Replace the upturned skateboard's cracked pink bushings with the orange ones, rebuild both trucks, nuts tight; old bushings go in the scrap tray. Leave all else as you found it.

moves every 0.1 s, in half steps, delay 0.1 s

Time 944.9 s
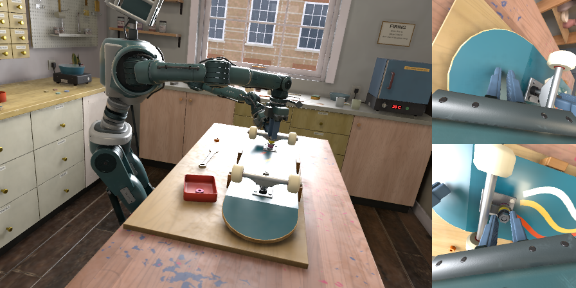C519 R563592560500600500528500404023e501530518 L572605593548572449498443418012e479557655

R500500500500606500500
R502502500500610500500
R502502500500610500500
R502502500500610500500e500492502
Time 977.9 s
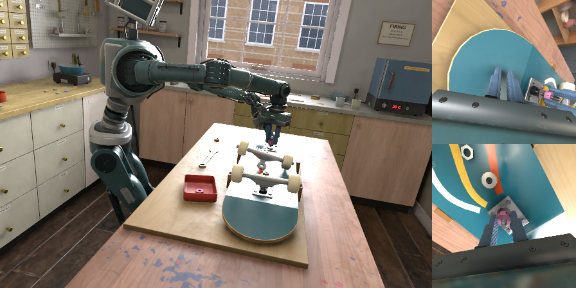C519 R563598559500600500421500562024e502531519 L572605593548572449498443418012e479557655

hold
R500486500
R500472500
R502462500e496478500
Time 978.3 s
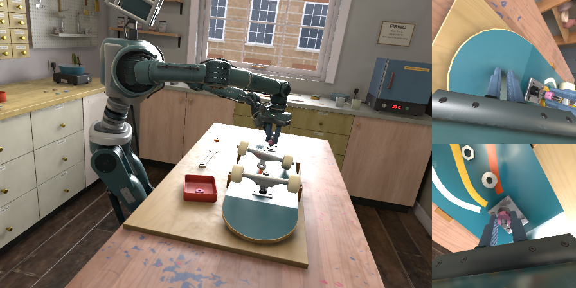C519 R563597559500600500421500561024e502530519 L572605593548572449498443418012e479557655

R500458500e496476500
R498450498500498500500e493476495
R493446491500494500500e491478489 L498502500
R477454471500492500500e480478465 L493490505
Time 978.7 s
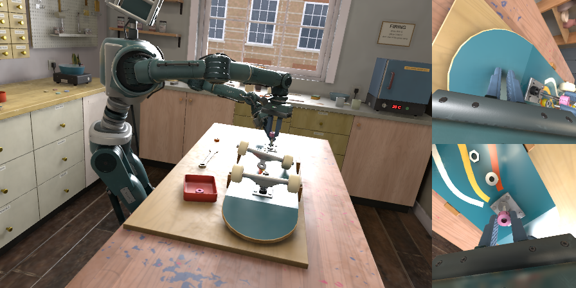C519 R563588559500600500421500561024e501525518 L572605593548572449498443418012e479557655

R458470451500490500500e465482439 L488472513502500502500
R439484434500488500500 L479442526503498504500
R430496425500486502500 L469422539507498507514
R429500421500486502500 L461422558511498511500
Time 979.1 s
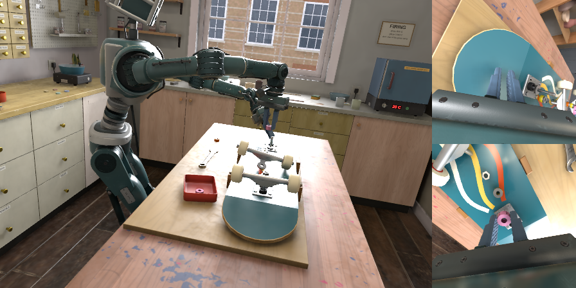C519 R555580550501600500417501555024e494522506 L570599596547573451499444417012e480555662

R429500421500484502500 L457430573512498514500
R429500421500484500500 L453446587512498514500
R429500421500486500500 L452462597512498514500
R429500421498486502500 L451476603512496516500
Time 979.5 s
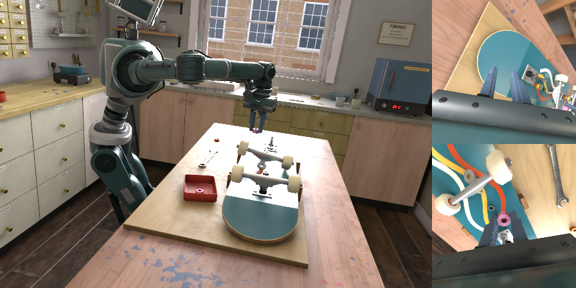C519 R540580533501600501411500545024e479525489 L560584610542580458505451413026e478545680

R429500421498486502500 L453480605512496516500
R429500421500486502500 L453480607514498516500
R429500419500486502500 L451480607514498516500
R429500421500486502500 L451480607512498516500
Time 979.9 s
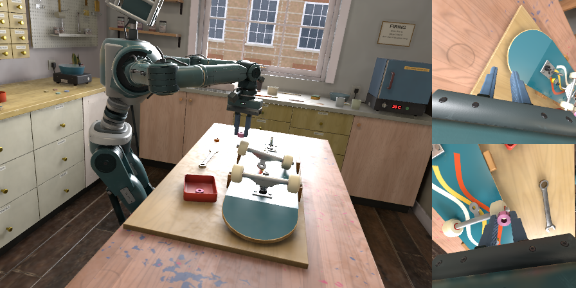C519 R525580516501600500407500536024e462533477 L550580632534588467512461409026e472540696

R429500421500486500500 L453480605512498516500
R427500421500486500500 L453480605514498514500
R429502421498486502500e418552492 L451480605514496514500
R430512425500486502500e418538496 L451480607512496516500
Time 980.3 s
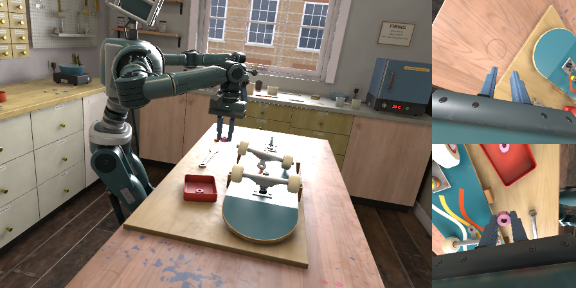C519 R510580499501600501403501526024e442542471 L540576654525594476518471406026e464536708

R438526432500486500500e417516500 L453480607512498516500
R452552446500486502500e427496501 L453480605512498516500
R472576466500486500500 L451478605514496514500
R486598484498486500500 L451482605514496514500
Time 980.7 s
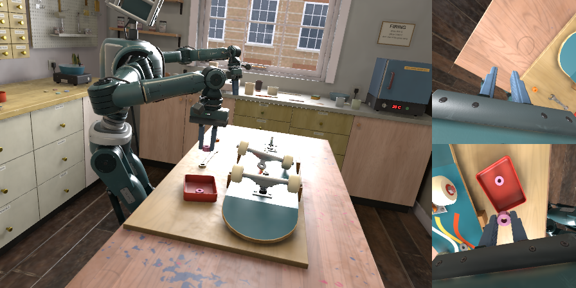C519 R498584486500600500401500517024e425547470 L530572674516597484522480404026e454533718

R497602496498486500500 L453480603514498514500
R500596500500490500500e500502500 L456480601512498514500
R502584500 L459482594512498514500
R502560500500498498500 L465486572509498511500
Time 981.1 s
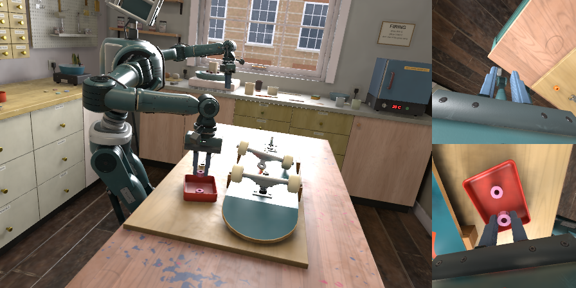C519 R495607483499600500400499506024e422546470 L518567698506600495526493404026e446530724

R500538500 L476492548507498507500
R500518500 L489496525
hold
hold
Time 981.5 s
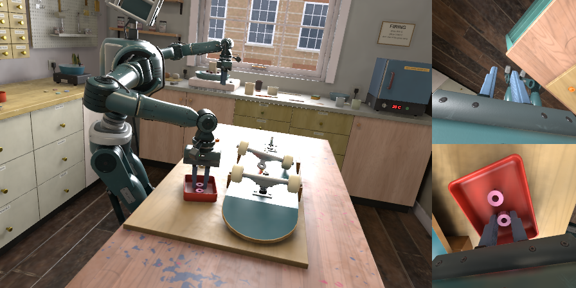C519 R495616483500600500400500505024e423546470 L513565710501600500527500404026e442529726

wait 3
L502500498
hold
L502500498
hold
hold
R500506500500500500510
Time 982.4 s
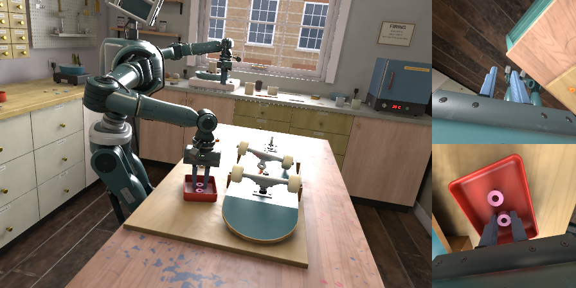C519 R495616483500600500400500505024e423546470 L513565710501600500527500404026e442529726

R500506500500500500509
hold
hold
R500496500
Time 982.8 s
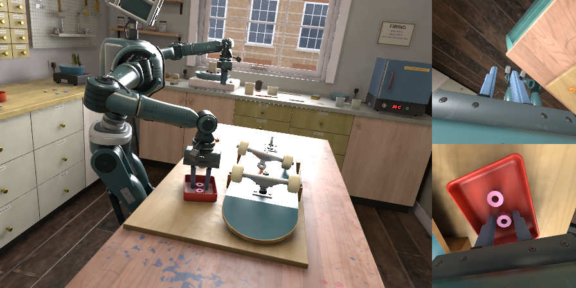C519 R495617483500600500400500505033e423546470 L513565709500600500527500404026e442529726

R500482500
R500464500
R499448506500502500500
R502442518500506500507e498508502
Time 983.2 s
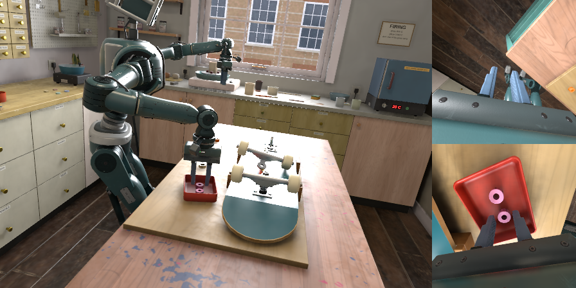C519 R495613483500600500400500505033e422546470 L513565709500600500527500404026e442529726

R507458545500510500500
R509480574500512500500
R511496594500514502500
R514498604500516502500
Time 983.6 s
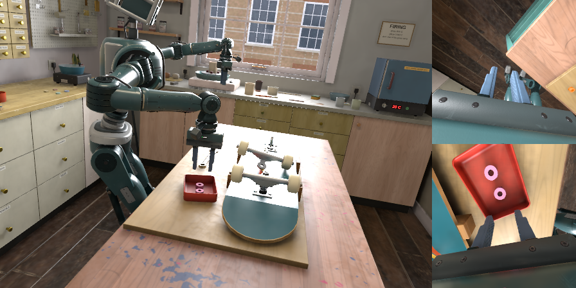C519 R496604494501600500401501513040e424546470 L513565709500600500527500404026e442529726

R515500609502516500500e570490500
R515500611502516500500
R513500610500516500500
R513500610500516500500
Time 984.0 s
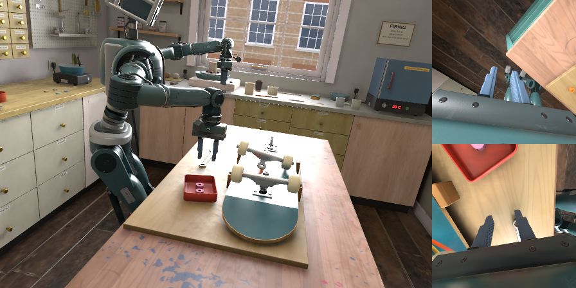C519 R499604517500600500403500524040e439543470 L513565709501600500527500404026e442529726

R513500608500516498500
R515500609502516500500
R515500609502516500500
R515500609502518500500e608472561
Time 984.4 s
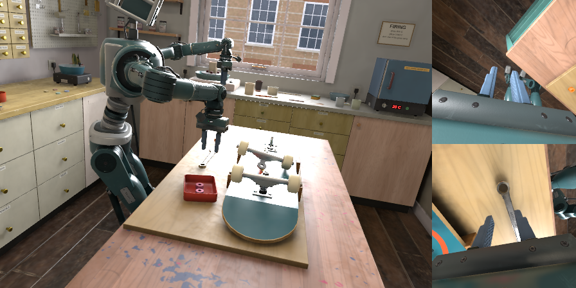C519 R502604541500600500406500535040e461537476 L513565709501600500527500404026e442529726

R513500608500518498500 Le498494500
R513500608500516498500
R513500610502516500500
R515500611502516500500
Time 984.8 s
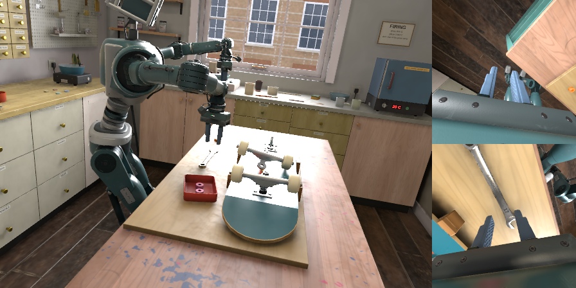C519 R504604564500600500411500546040e483531491 L513565709500600500527500404026e442528726

R515500611500516500500
R513500608500516500500
R513500608502516500500
R513502608502516498500
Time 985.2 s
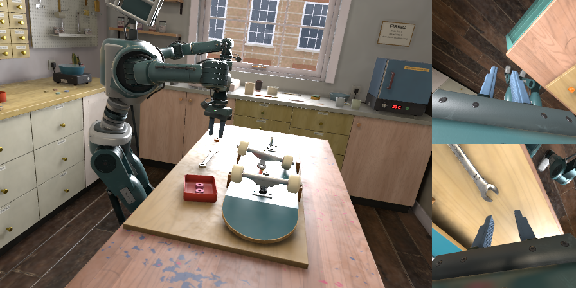C519 R507604587500600499417500556040e499530513 L513565710500600500527500404026e442528726

R512514600500516498500e534506601
R512524588500514500500e524508587
R508534555502510500500e513518558
R503534525502506500500
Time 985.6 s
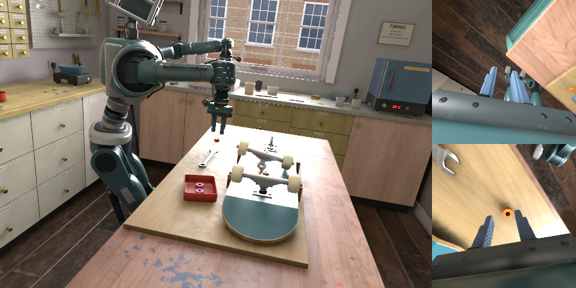C519 R510607607500600499424500565040e506531534 L513565710500600500527500404026e442528726

R501522506
R502508500500502498500
hold
hold
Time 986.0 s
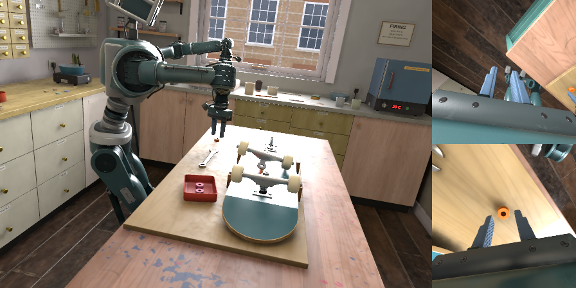C519 R510611609500600500426500567040e507534538 L513565709500600500527500404026e442528726

hold
hold
R498512498
R498524496
R498528496
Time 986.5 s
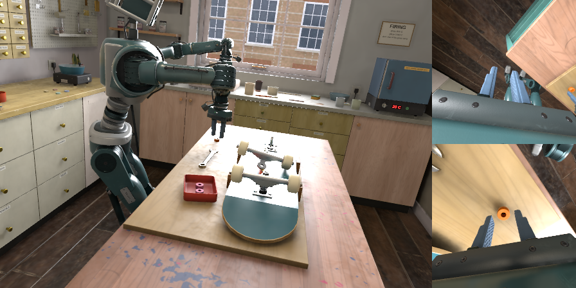C519 R510612609500600500426500567040e507535537 L513565710500600500527500404026e442528726

R500522498
hold
R500504500
hold
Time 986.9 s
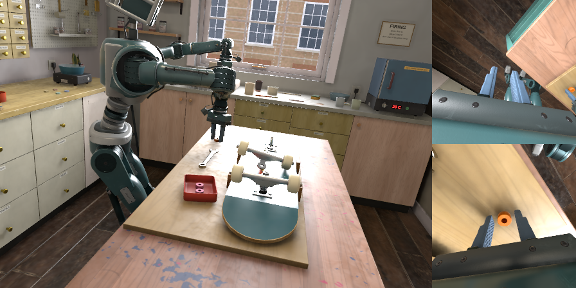C519 R510616608500600500426500567040e507537538 L513565710500600500527500404026e442528726

R500500500500500500460
hold
hold
hold
hold
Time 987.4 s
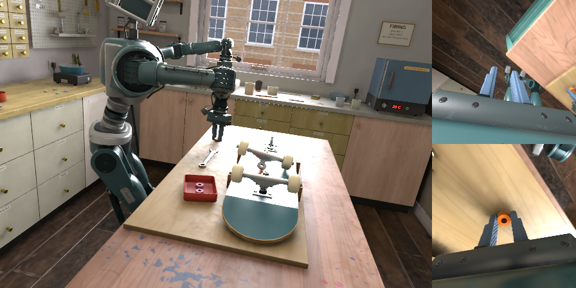C519 R510616608500600500426500567024e507537538 L513565710500600500527500404026e442528726

hold
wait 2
R500486500
R500466500
R500438500
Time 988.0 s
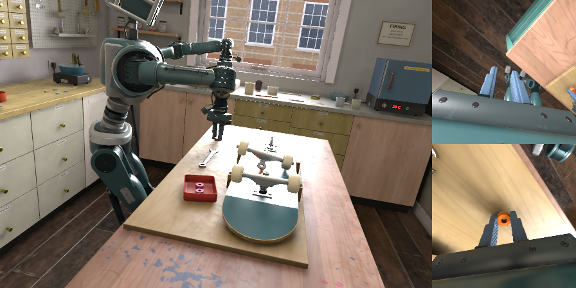C519 R510614608500600500426500567023e507537537 L513565709500600500527500404026e442528726

R500418500
R502404496
R509400491
R525406477
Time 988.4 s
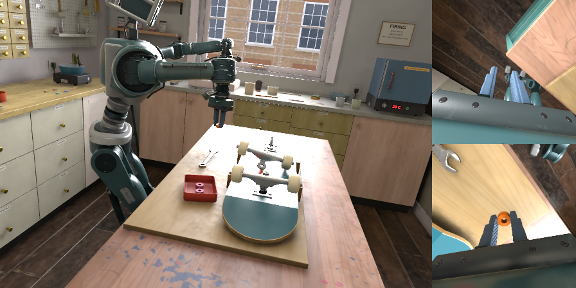C519 R510599608501600500426500567023e506529535 L513565710500600500527500404026e442528726

R541420463
R557444446e483472458
R568466436e485488458
R575484430e487502458
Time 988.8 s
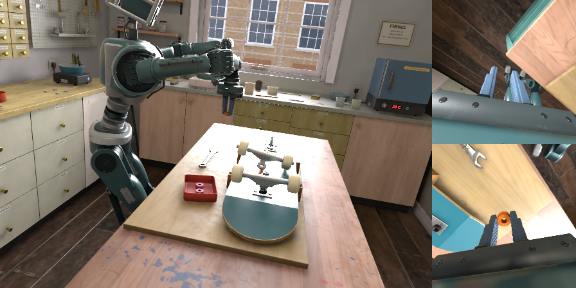C519 R518582601500600500426500567023e503521528 L513565709500600500527500404026e442528726

R577496429
R577502427
R577502429
R577500429
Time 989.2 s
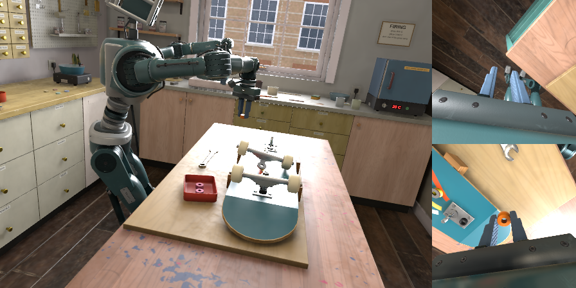C519 R536580584500600500426500567023e501523519 L513565709501600500527500404026e442528726

R577500429
R577500429500500500500
R575502430
R568514438
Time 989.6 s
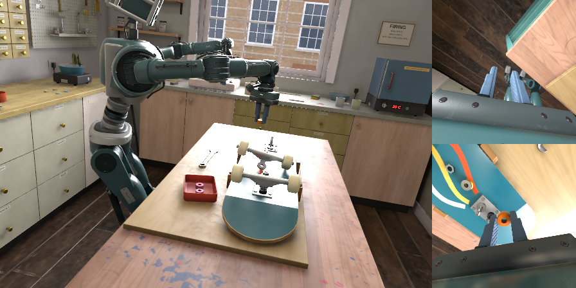C519 R551580571500600500426500567023e500525516 L513565709501600500527500404026e442528726

R557528448
R536536470
R516534488
R504520497
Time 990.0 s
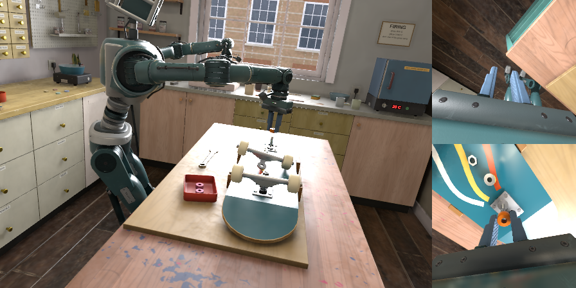C519 R563586560500600500426500567023e501529518 L513565709500600500527500404026e442528726

hold
hold
R500500502
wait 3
R498498502
hold
